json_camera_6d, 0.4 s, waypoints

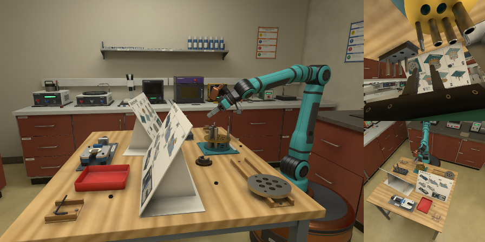R 152 -34 1192, -76 59 29, -19 22 -96, 26. Base. Camera 1262, 0 -97 -23
{"arm": {"position": [0.152, -0.034, 1.192], "rotation": [0.626, 0.778, 0.058, -0.190, 0.224, -0.956], "gripper": 0.026}, "base": [0.000, 0.000, 0.000]}

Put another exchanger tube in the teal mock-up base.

{"arm": {"position": [0.103, -0.060, 1.304], "rotation": [0.621, 0.782, 0.055, -0.188, 0.217, -0.958], "gripper": 0.030}, "base": [0.000, 0.000, 0.000]}
